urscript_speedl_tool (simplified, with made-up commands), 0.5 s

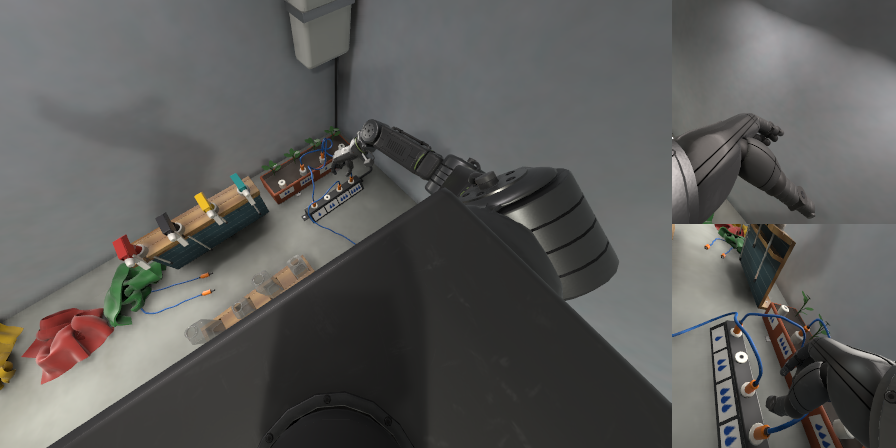R 20 671 504, -2 99 -10, -99 0 17, 19, tips 13 18 105, 13 61 105, 5 36 62, -8 33 55, -18 33 50. L -446 73 100, 3 31 95, 100 3 -5, 81, tips 13 10 103, 18 -89 104, 3 -89 105, -11 -90 102, -24 -88 86. Base. Head -34 66. Camera 783, 0 91 41, 100 0 0

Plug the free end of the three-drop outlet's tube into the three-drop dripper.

right: speedl(in_tool([0.005, -0.002, -0.011, -0.01, 0.02, 0.10]), a=5)
right: rq_move(196)
right: set_thumb([0.000, 0.000, 0.000])
right: set_index([0.000, 0.000, 0.000])
right: set_middle([0.000, 0.000, 0.000])
right: set_ring([0.000, 0.000, 0.000])
right: set_little([0.000, 0.000, 0.000])
left: speedl(in_tool([0.000, 0.000, 0.000, 0.00, 0.00, 0.00]), a=5)
left: rq_move(0)
left: set_thumb([0.000, 0.000, 0.000])
left: set_index([0.000, 0.000, 0.000])
left: set_middle([0.000, 0.000, 0.000])
left: set_ring([0.000, 0.000, 0.000])
left: set_little([0.000, 0.000, 0.000])
set_base([0.000, 0.000, 0.000])
set_head([0.00, 0.00])
